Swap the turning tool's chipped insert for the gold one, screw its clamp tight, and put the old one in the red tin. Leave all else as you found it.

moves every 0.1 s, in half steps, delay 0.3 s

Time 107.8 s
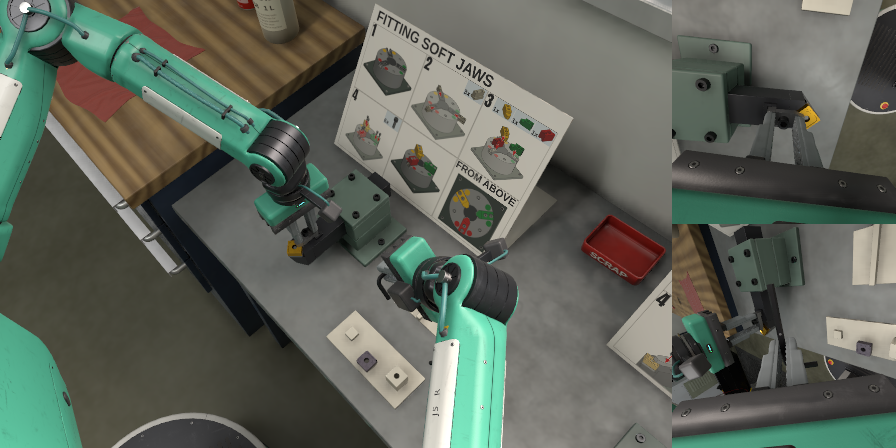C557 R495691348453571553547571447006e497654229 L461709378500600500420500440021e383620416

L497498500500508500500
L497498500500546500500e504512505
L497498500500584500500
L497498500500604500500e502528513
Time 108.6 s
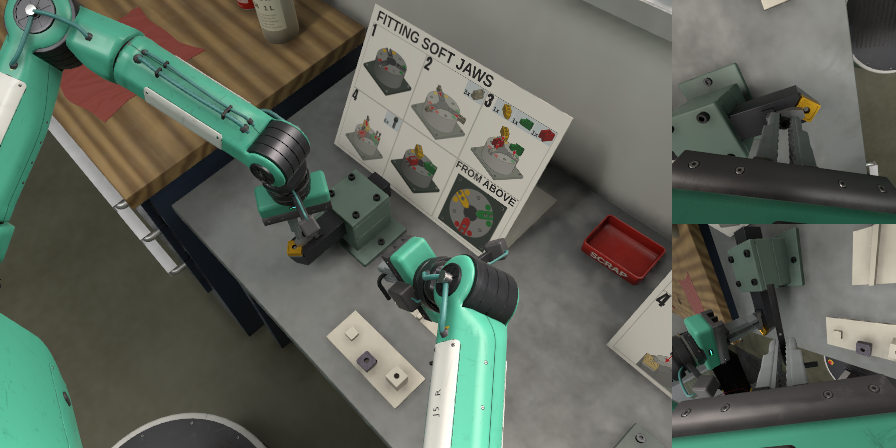C557 R495691348453571553547571447006e497654229 L461709378500600501401500488012e382624418

L496498498500608500500
L496498498500608500500e503524508
L496498498498608501500
L496498498500608500500e505522506
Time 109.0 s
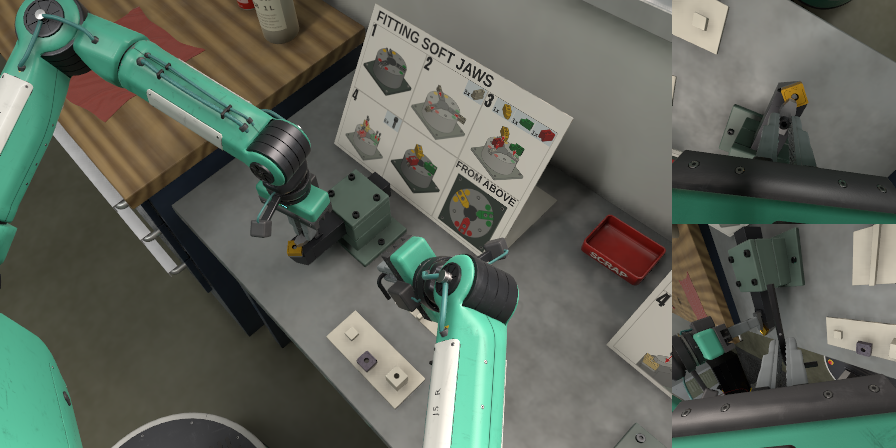C557 R495691348453571553547571447006e497654229 L461709378500600500417500555012e382629421

L496498498500608500500
L496498498500608500500e505518504
L496498498498608501500
L496498498500606500500e505518504
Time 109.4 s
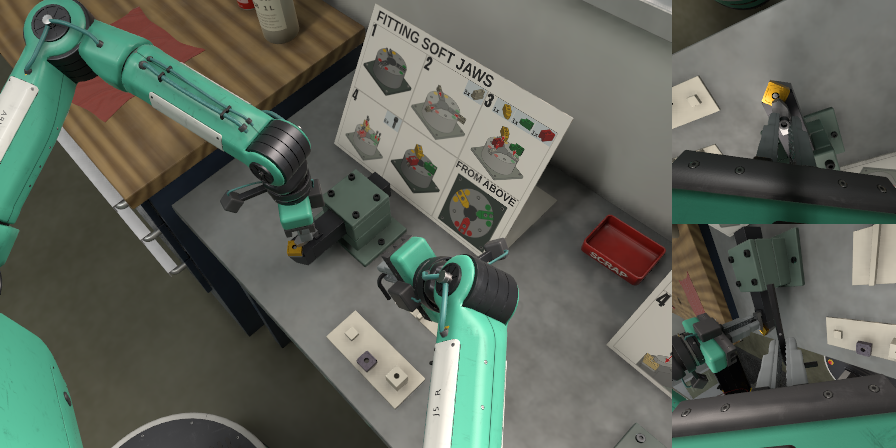C557 R495691348453571553547571447006e497654229 L461709378500600500493500600012e382634423

L496498498500606500500
L496498498500608500500e505520504
L497498500500608500500e504516502
L497498500500608500500
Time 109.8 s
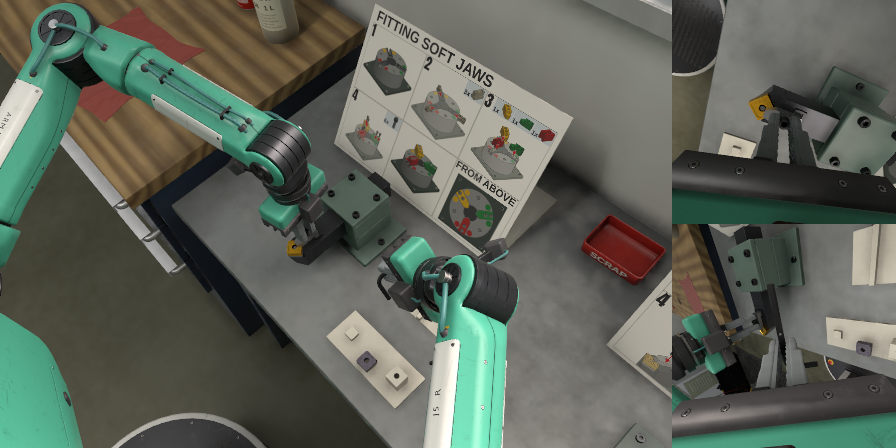C557 R495691348453571553547571447006e497654229 L461710378500600500567500574012e382637424

L497498500500608500500e502514503
L497498500500608500500
L497498500500608500500e504514502
L497498500500608500500
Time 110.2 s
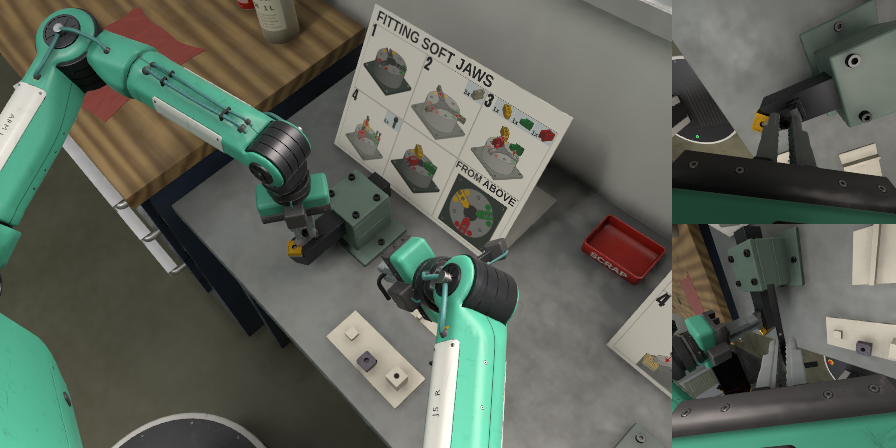C557 R495691348453571553547571447006e497654229 L461710378500600500600500503012e382641425

L497498500500606500500e504516502
L497498500500606500500
L497498500497608500500e501510502
L499498498497608500500
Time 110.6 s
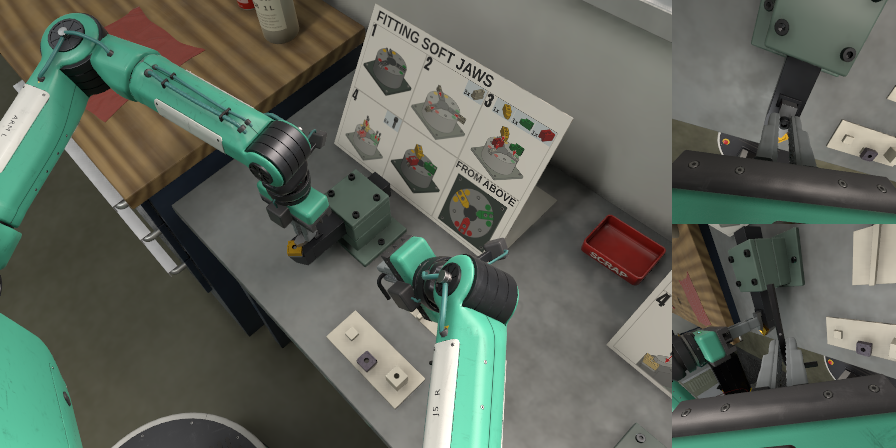C557 R495691348453571553547571447006e497654229 L461710378500600500571500429012e382644426

L499498498500600500510
L499498498500564500509
hold
hold
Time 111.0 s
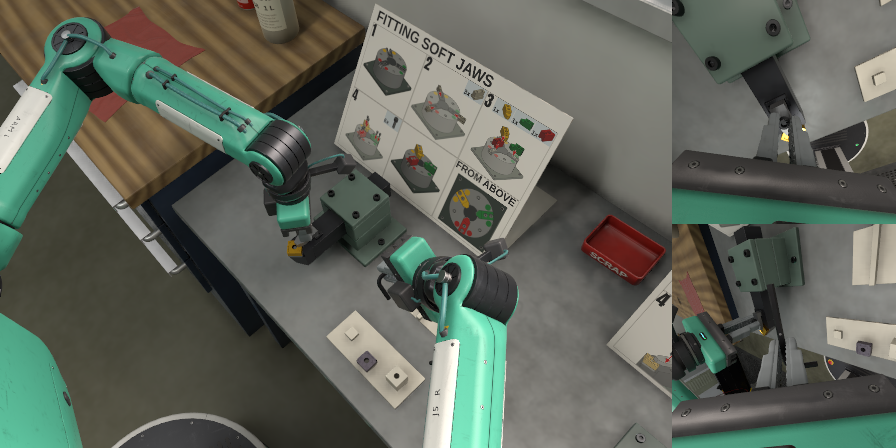C557 R495691348453571553547571447006e497654229 L461710378500600500498500400012e382646427

L496500498
hold
hold
hold
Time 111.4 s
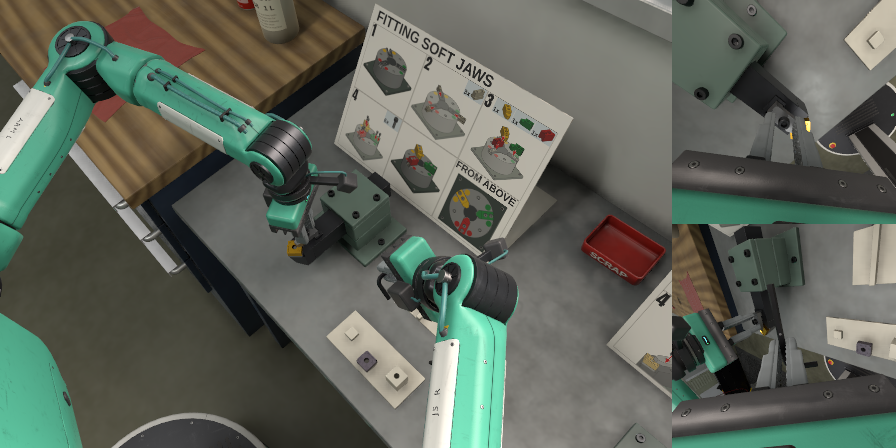C557 R495691348453571553547571447006e497654229 L461710378500600500471500404021e382648427

L499498498502456499500e505492496
L499498498502410499500
L499496498500394500500e504486495
L499498498500392500500
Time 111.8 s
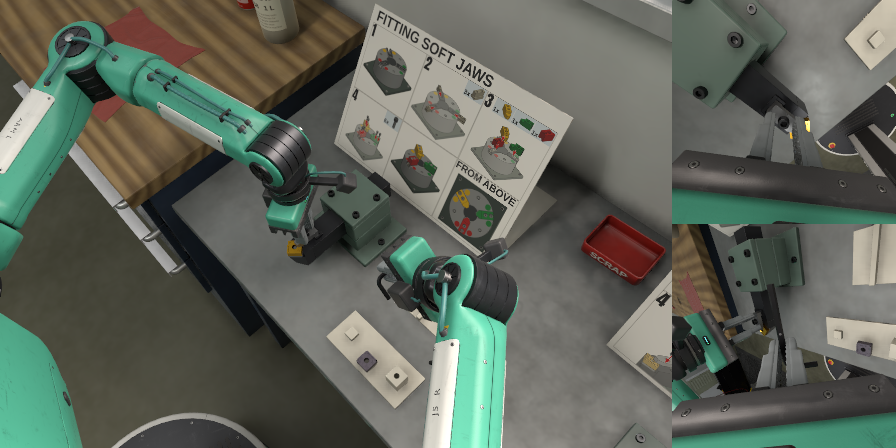C557 R495691348453571553547571447006e497654229 L461710378499600500471500404021e382648427

L500498500500392500500e504486495
L499498498500392500500
L499496498501392502500
L497498500501394502500e508492494
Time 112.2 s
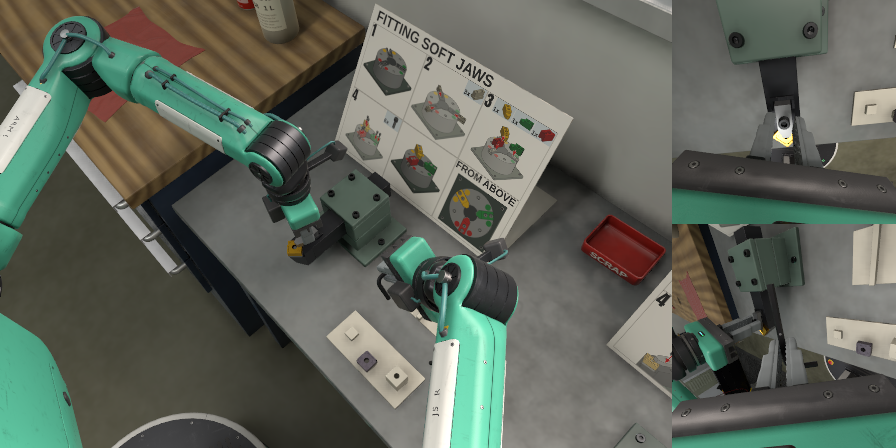C557 R495691348453571553547571447006e497654229 L461710378500600500551500414021e382645426

L497498500501394502500
L498498497500392500500e504486495
L499498498500392500500
L499498498501392502500e505486494
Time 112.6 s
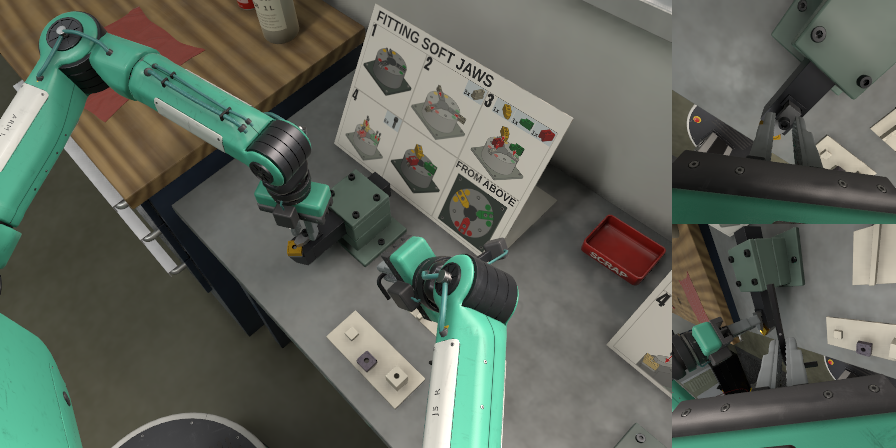C557 R495691348453571553547571447006e497654229 L461710378500600500597500477021e382642426

L499498498501392502500
L499496498502394499500e504484492
L497498500500394500500
L497498500500392500500e507488492
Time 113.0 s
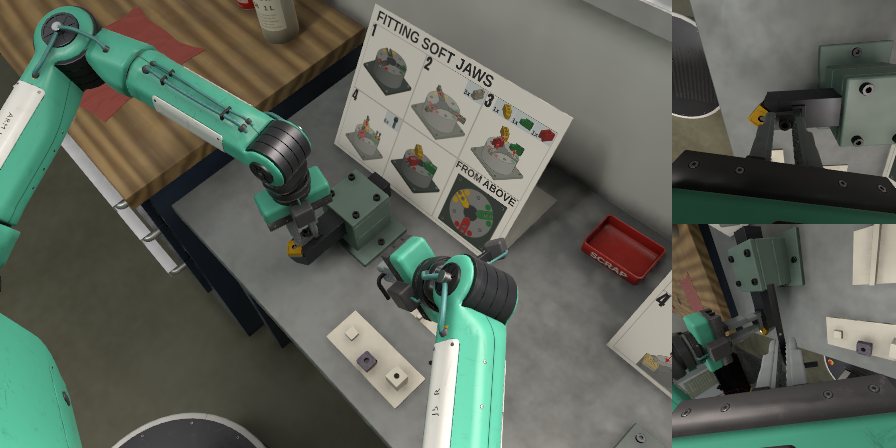C557 R495691348453571553547571447006e497654229 L461710378500600500584501555021e382639425

L499498498500392500500
L499498498500392500500e506482491
L497498500501392502500
L499496498501392502500e507482490
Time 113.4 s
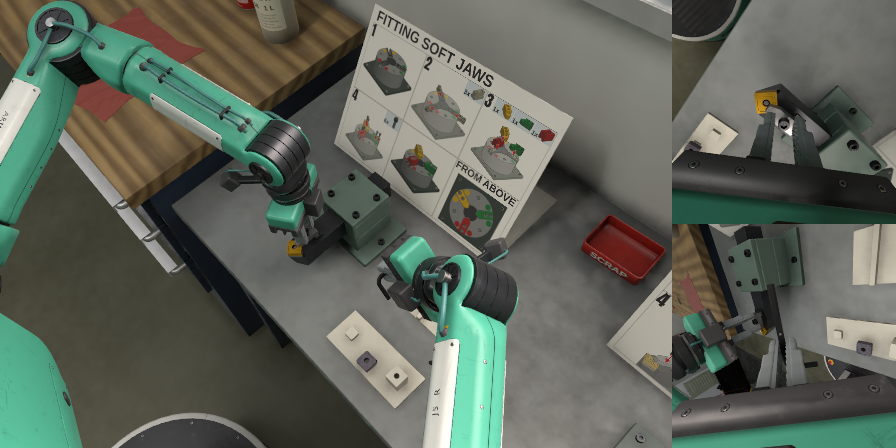C557 R495691348453571553547571447006e497654229 L461710378500600500519500598021e381636424

L499498498500392500500
L499498498500392500500e504480489
L497500500500394500500
L497498500501394502500e506478488
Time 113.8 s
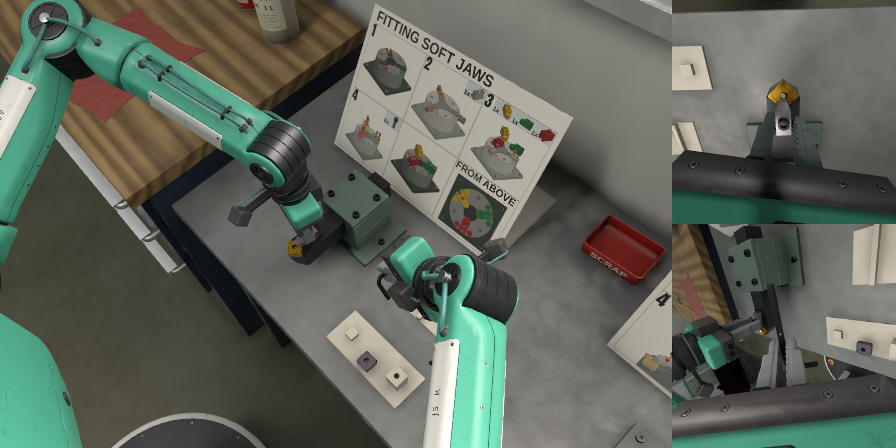C557 R495691348453571553547571447006e497654229 L461710378500600500442500581021e382632422

L499498498500392500500
L499496498502392499500e506478485
L497498500500392500500
L499498498500400500500e508478484
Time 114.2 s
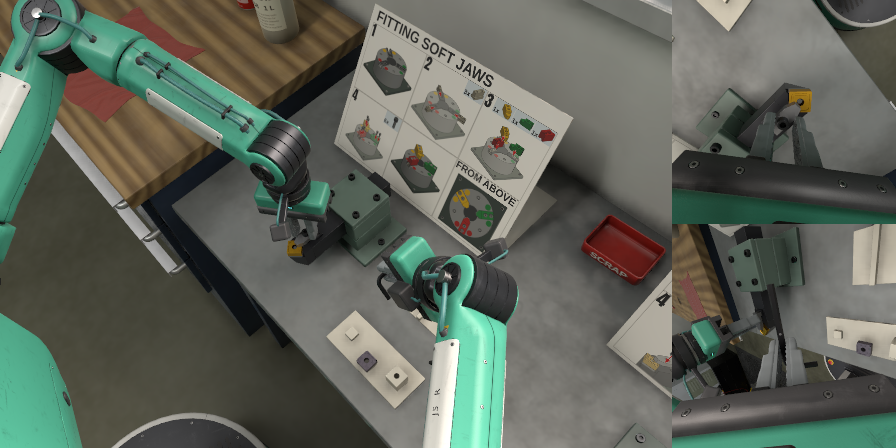C557 R495691348453571553547571447006e497654229 L461710378500600500403500524021e382627420

L499498498500438500500
L499498498501478502500
hold
L497498500500500500479
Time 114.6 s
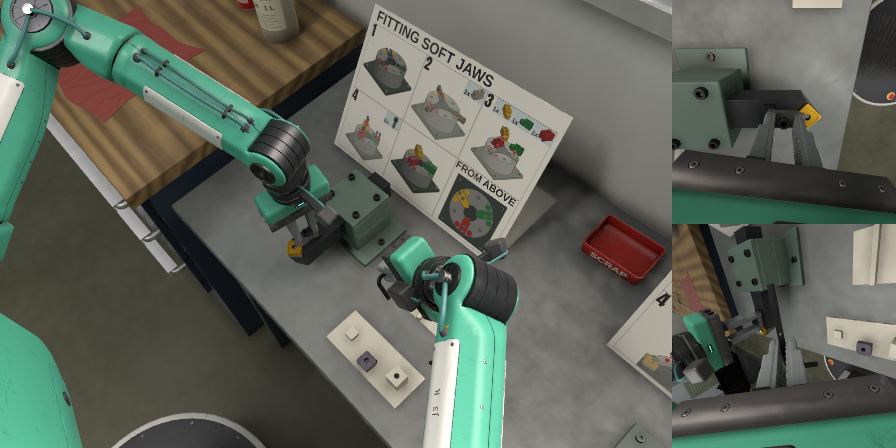C557 R495691348453571553547571447006e497654229 L461710378500600500418500443021e383622417

L497498500
hold
hold
L499498498502508499500
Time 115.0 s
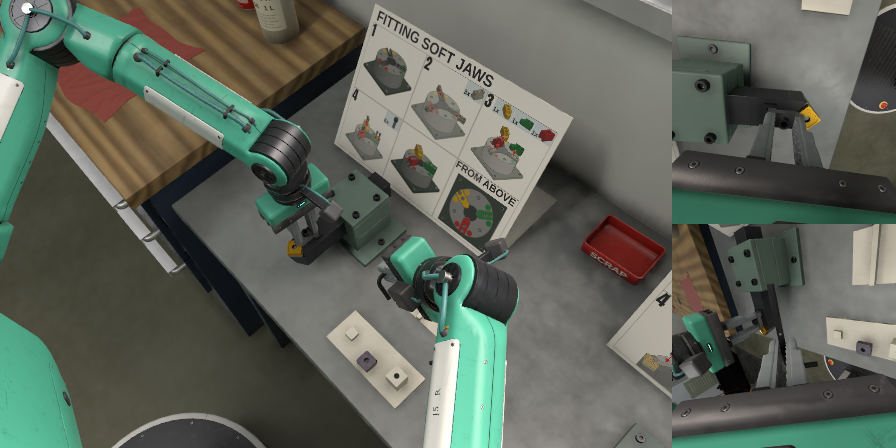C557 R495691348453571553547571447006e497654229 L461710378500600500420500440013e383621416

L499498498500546500500
L498498497500586500500e501524512
L498498497499604498500
L498498497499606498500e501528514
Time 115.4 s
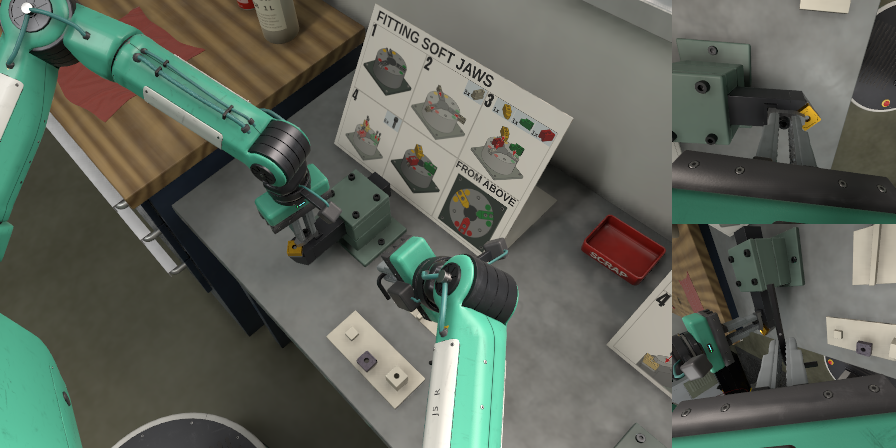C557 R495691348453571553547571447006e497654229 L461710378500600501416500445012e383621416

L496498498498606501500
L496498498498608501500e503526510
L496498498500608500500
L496498498500608500500e503524508
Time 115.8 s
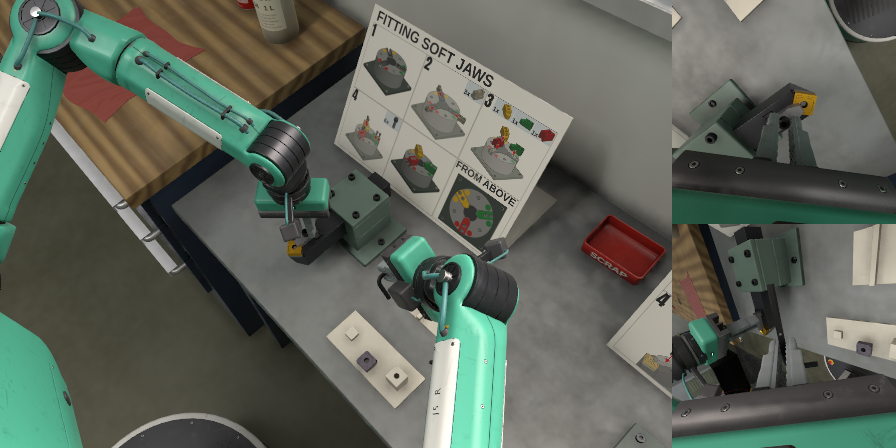C557 R495691348453571553547571447006e497654229 L461710378500600500402500519012e382626419

L496498498498608501500
L496498498498608501500e505522506
L496498498500608500500
L496498498500606500500e502518506
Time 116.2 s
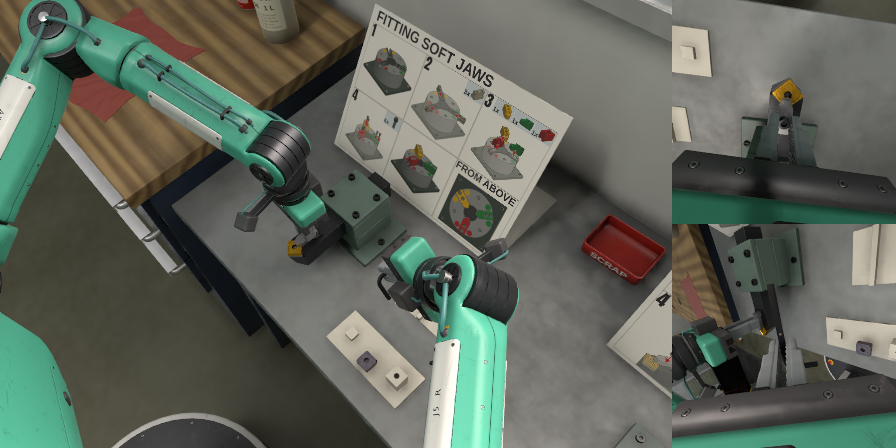C557 R495691348453571553547571447006e497654229 L461710378501600501438500578012e382631422

L496498498500606500500
L496498498500608500500e504520505
L496498498500608500500
L496498498498608501500e505518504
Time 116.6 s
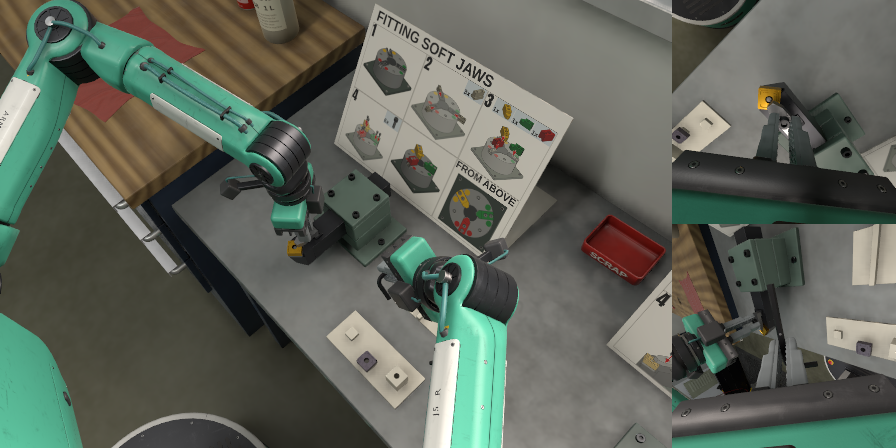C557 R495691348453571553547571447006e497654229 L461710378500600500523500597012e382635423

L496498498498608501500
L497498500500608500500e504516502
L497498500500608500500
L497498500500606500500e504514502
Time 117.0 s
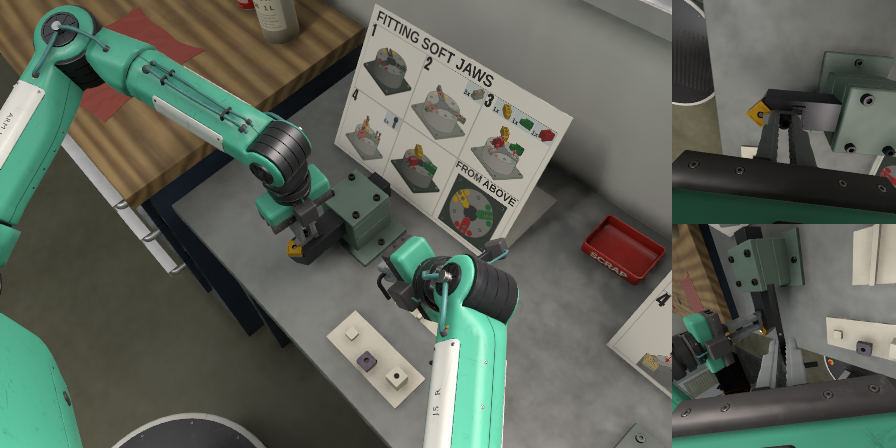C557 R495691348453571553547571447006e497654229 L461710378500600500586500550012e382639425

L497498500499606498500
L497498500499608498500e502516503
L497498500500608500500
L497500500500608500500e507514500
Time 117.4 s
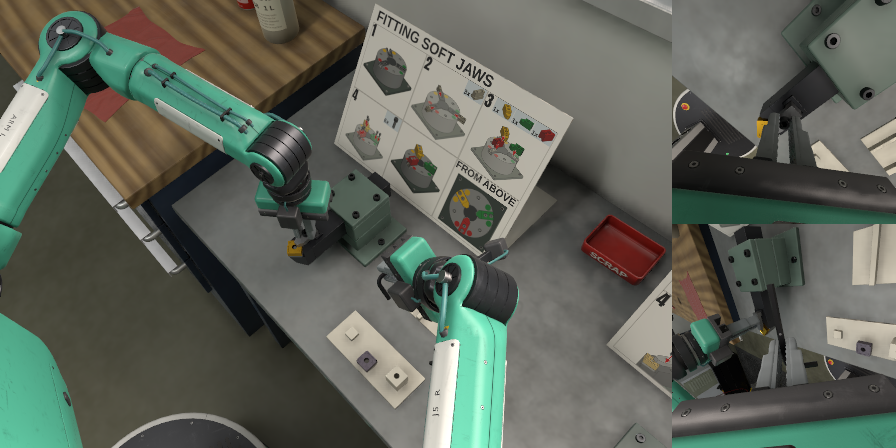C557 R495691348453571553547571447006e497654229 L461710378500600500598500483012e382642425

L497498500499608498500
L497498500499608498500e503510500
L497498500500608500500
L499498498500600500510
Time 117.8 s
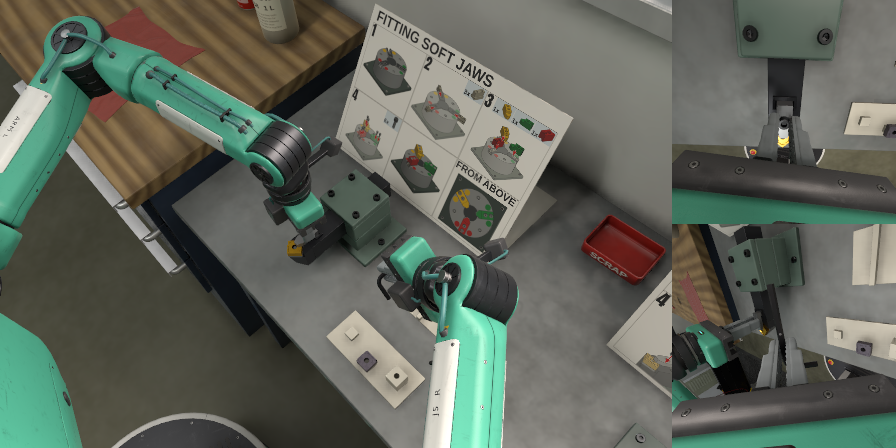C557 R495691348453571553547571447006e497654229 L461710378500600500547500411012e382645426

L499498498500562500509e503506500
L498500497500522500500
L498498497
L499498498
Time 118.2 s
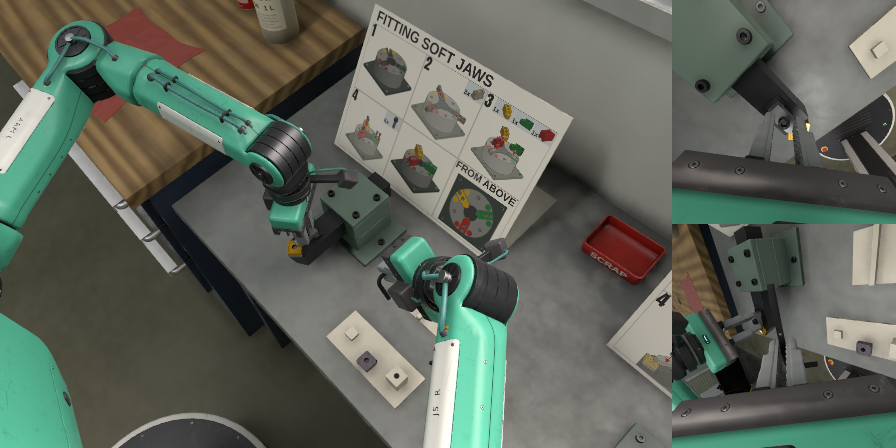C557 R495691348453571553547571447006e497654229 L461710378500600500480500402022e382647427

hold
hold
L499498498500456500500
L499498498500410500500e503496498
L499498498500394500500
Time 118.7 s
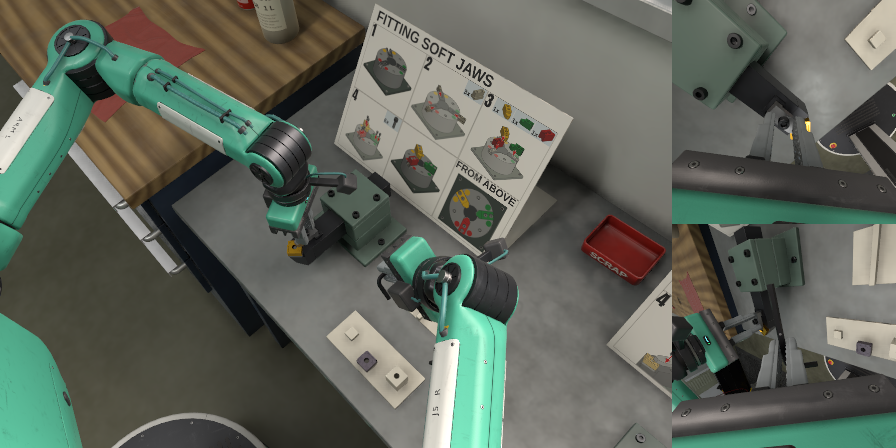C557 R495691348453571553547571447006e497654229 L461710378500600500470500404021e382647427

L497498500500392500500e502488496
L497498500500392500500
L499498498503392500500
L499498498501392502500e508490494
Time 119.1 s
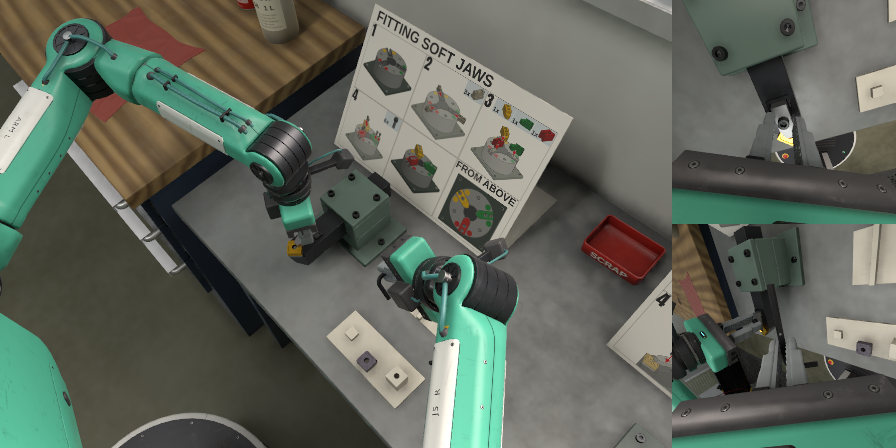C557 R495691348453571553547571447006e497654229 L461710378500600500532500405021e382646426

L499498498500392500500
L499498498500392500500e504486495
L497500500501394502500
L499496498501394502500e505486494
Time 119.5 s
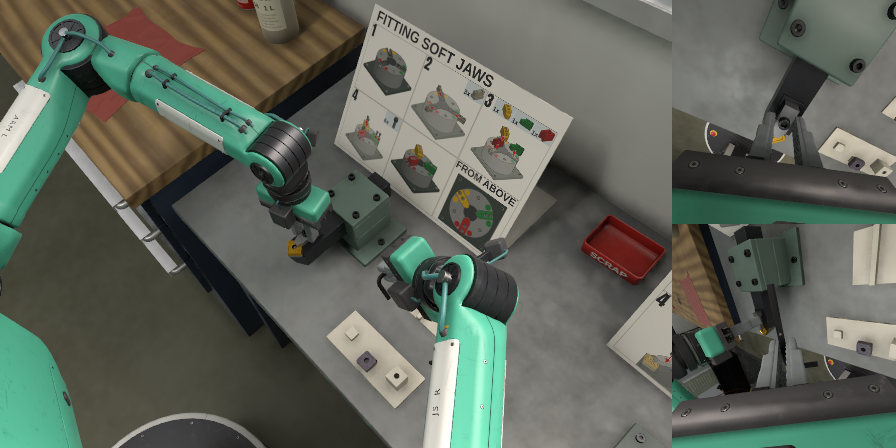C557 R495691348453571553547571447006e497654229 L461710378500600500586500449021e382644426

L498498497500392500500
L498498497500392500500e505488494
L497498500501392502500
L498496501501392502500e506482491
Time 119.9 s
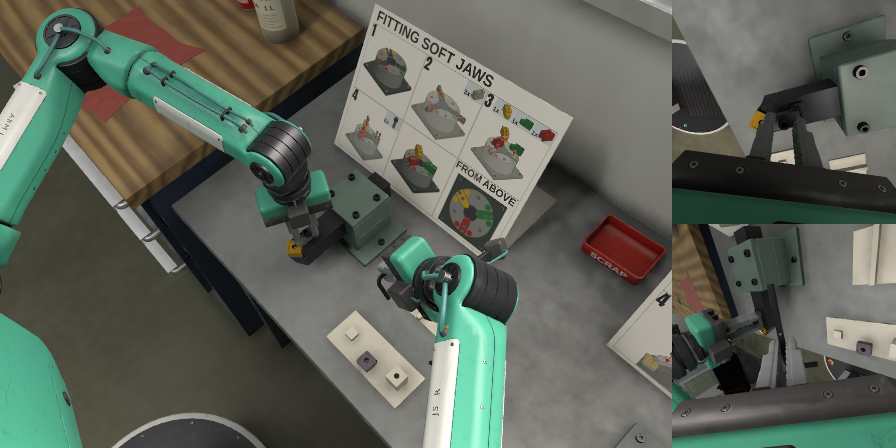C557 R495691348453571553547571447006e497654229 L461710378500600500593500536021e382640425

L499498498500392500500
L499498498500392500500
L497498500501394502500e507484492
L497498500501394502500
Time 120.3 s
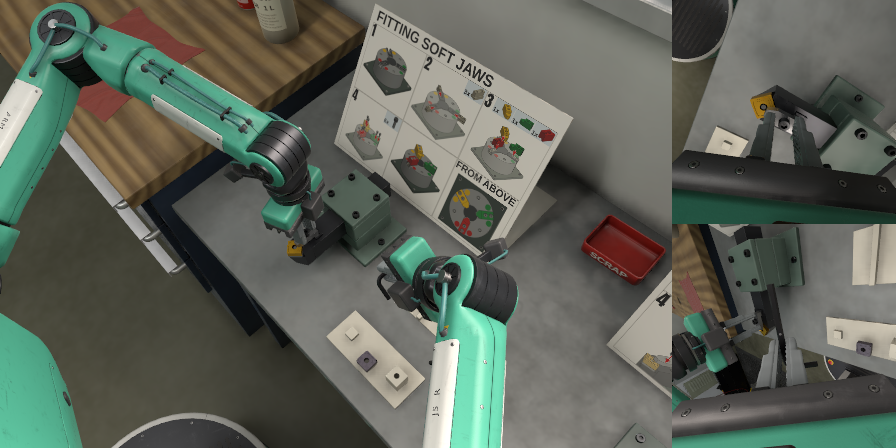C557 R495691348453571553547571447006e497654229 L461710378500600500547500588021e382637424

L499498498502392499500e504478489
L499500498500392500500
L499496498500392500500
L499498498500392500500e506480488
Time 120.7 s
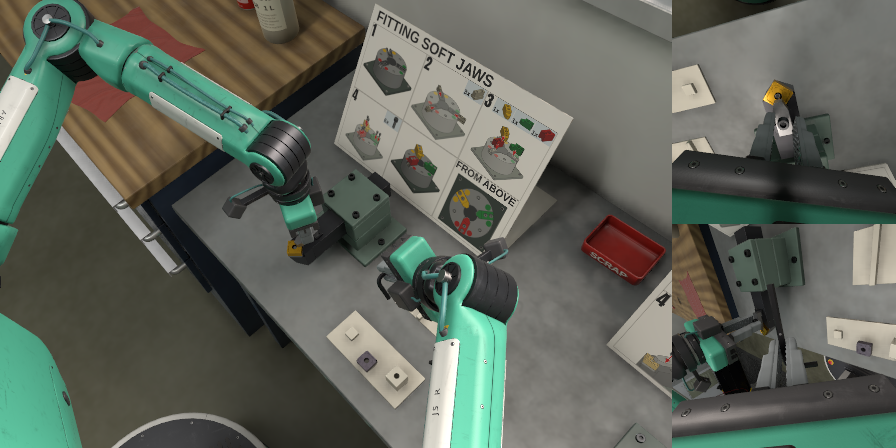C557 R495691348453571553547571447006e497654229 L461710378500600500460500592021e382633423

L497498500500392500500
L499496498500392500500
L499498498501394502500e509478486
L499498498501394502500
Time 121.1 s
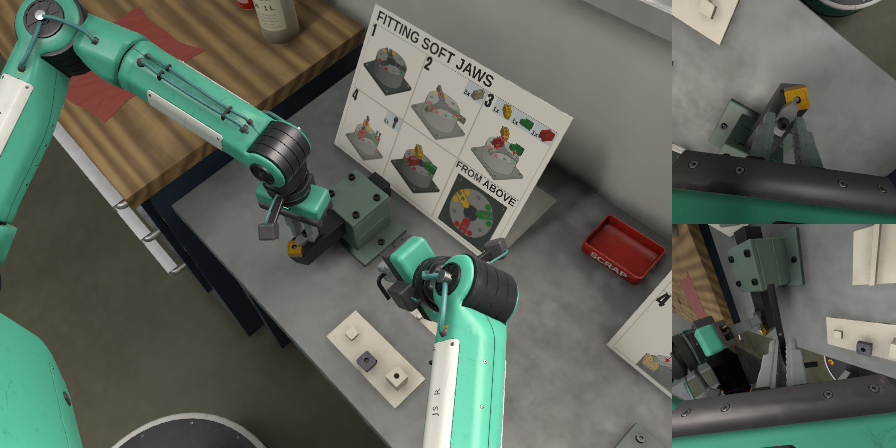C557 R495691348453571553547571447006e497654229 L461710378500600500406500534021e382629421

L499498498502400499500
L497498500502436499500e504486489
hold
hold
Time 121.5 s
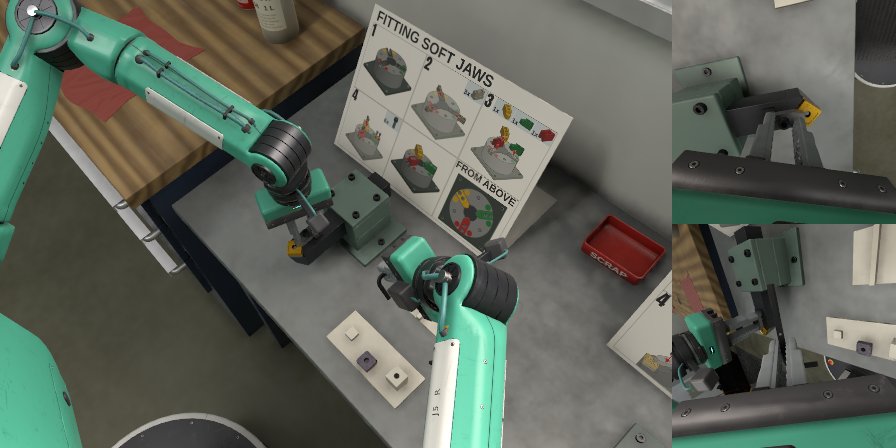C557 R495691348453571553547571447006e497654229 L461710378500600500410500456021e383624418

L499498498500500500479
hold
hold
hold
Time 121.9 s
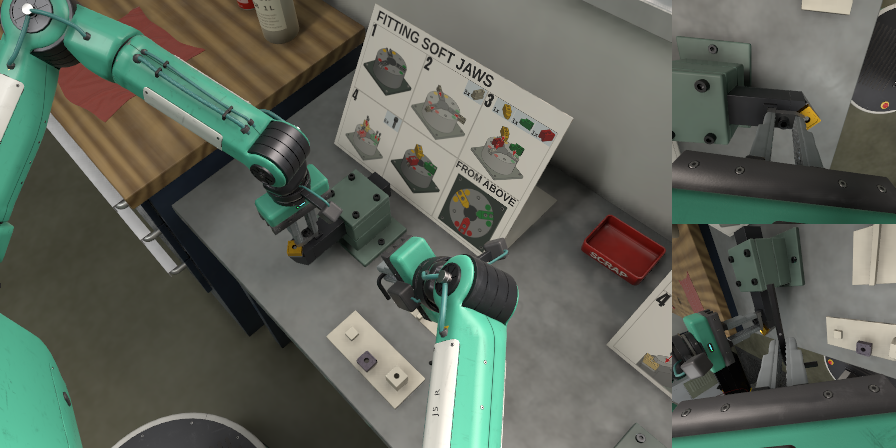C557 R495691348453571553547571447006e497654229 L461710378500600500420500440019e383621417

L497498500500508500500
L499498498500544500500
L499498498500582500500e504526512
L498498497499600498500e501524512
L498498497497602500500
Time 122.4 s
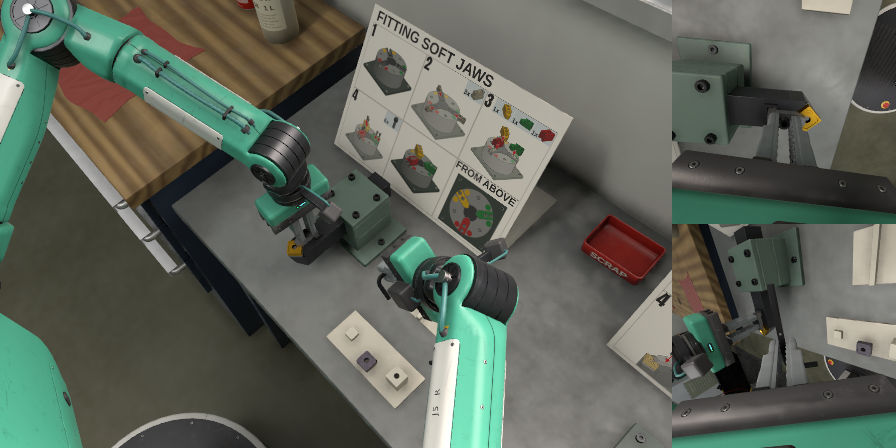C557 R495691348453571553547571447006e497654229 L461710378500600500419500442012e383622417

L496498498498602501500
L496498498500602500500e504524509
L496498498500604500500
L496498498500604500500e503522508
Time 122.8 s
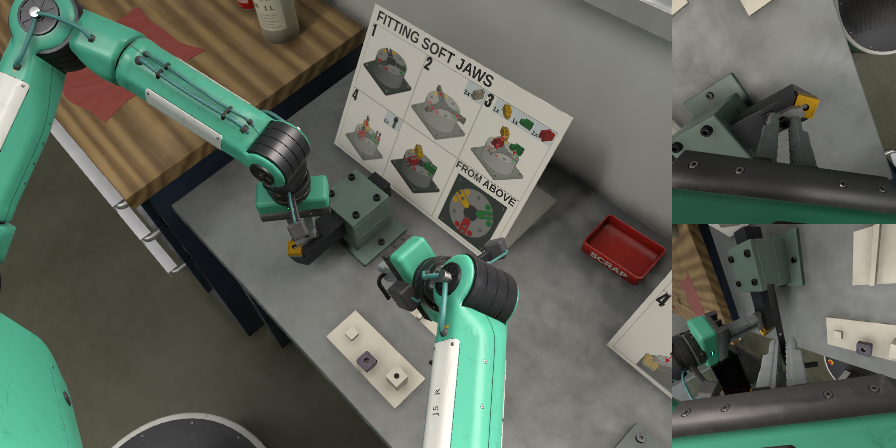C557 R495691348453571553547571447006e497654229 L461710378500600500400500506012e382626420

L496498498498602501500
L496498498498602501500e503522508
L496498498500604500500
L496498498500604500500e504518505
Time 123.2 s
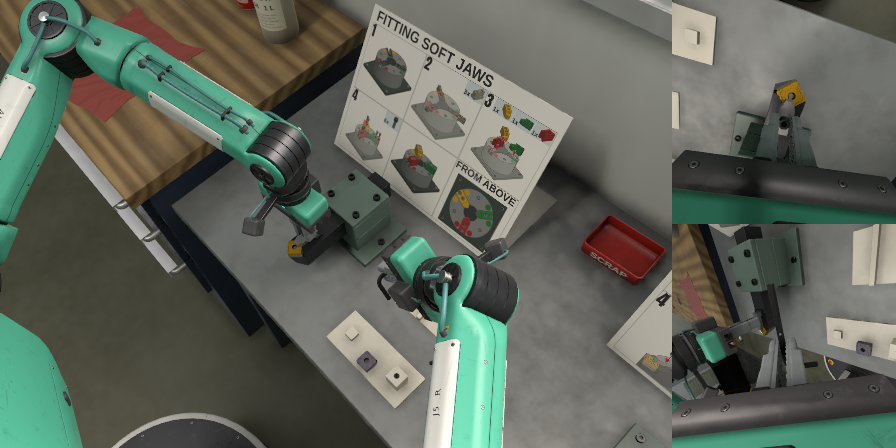C557 R495691348453571553547571447006e497654229 L461710378500600500426500567012e382631422

L496498498500602500500
L496498498498602501500e505520504
L496498498498602501500
L496498498500604500500e501514504
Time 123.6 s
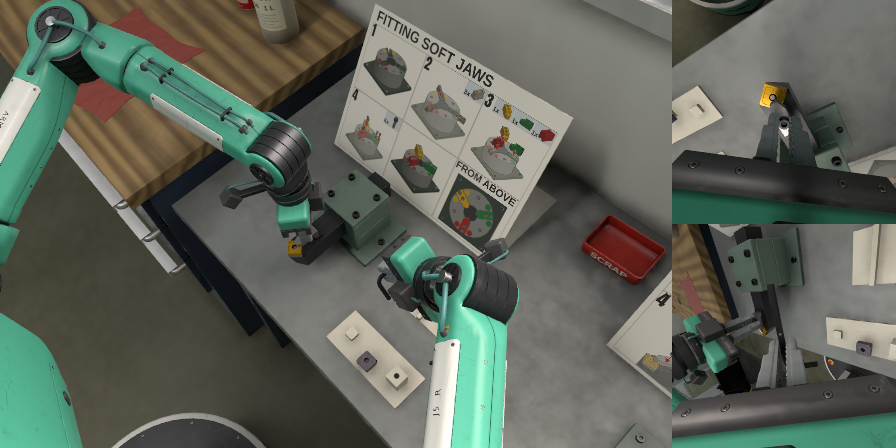C557 R495691348453571553547571447006e497654229 L461710378500600500504500600012e382635423

L496498498499604498500
L496498498500602500500e502516503
L497498500500602500500
L498498497500596500500e506512501
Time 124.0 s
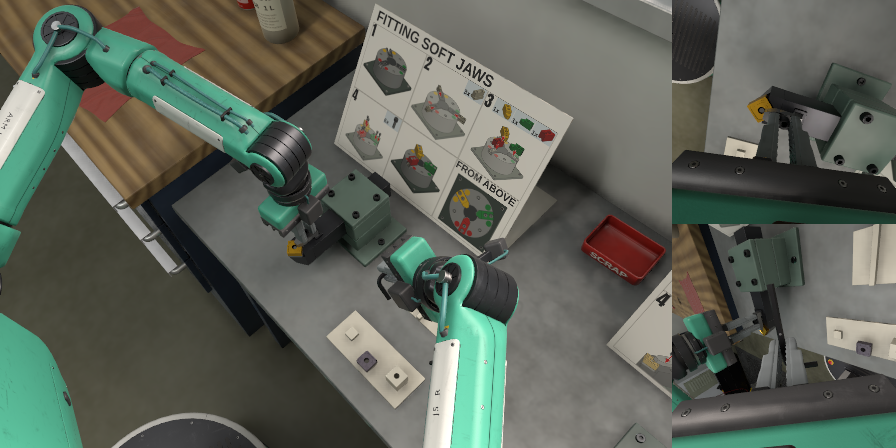C557 R495691348453571553547571447006e497654229 L461710378500600500565500576012e382638424

L498498497500562500500
hold
hold
hold
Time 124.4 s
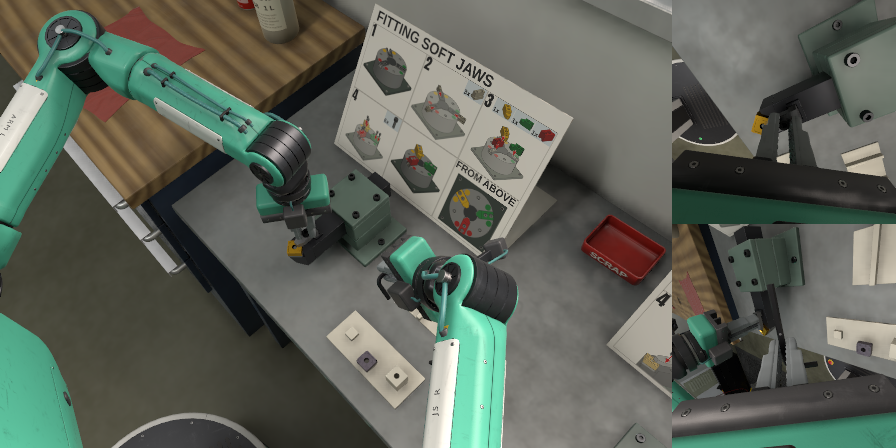C557 R495691348453571553547571447006e497654229 L461710378500600500600500502012e382641425

L496500498500500500510
hold
hold
hold
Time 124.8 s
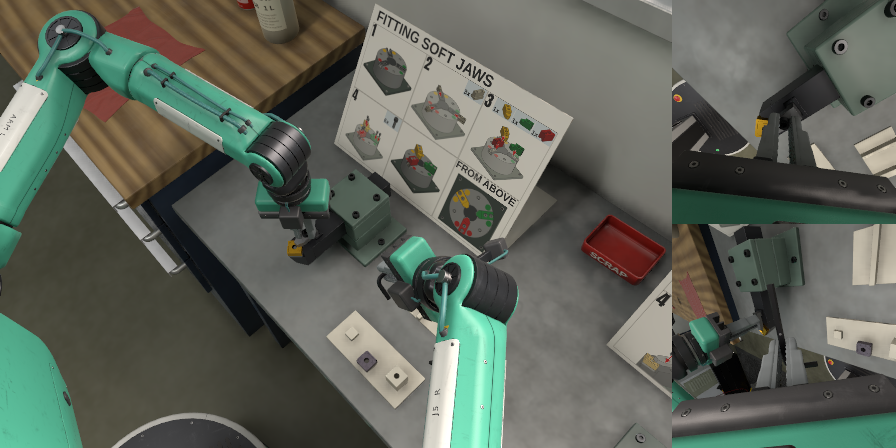C557 R495691348453571553547571447006e497654229 L461710378500600500600500492011e382642425

L502484499
L505458496
L510448493494486502500
L515460486484464509500
